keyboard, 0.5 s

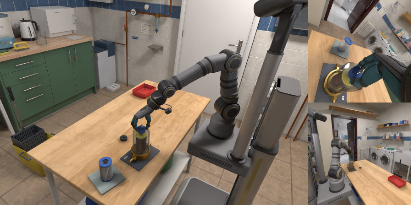R -24 566 729, 0 100 0, -97 0 -25, 32, tips 13 16 105, 18 61 106, 3 60 106. Base. Camera 1558, 3 50 86, 100 -6 0

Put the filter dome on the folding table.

> r12 s1 x17 thumb 2 14 -6 index 0 -12 -4 middle 0 -5 -3
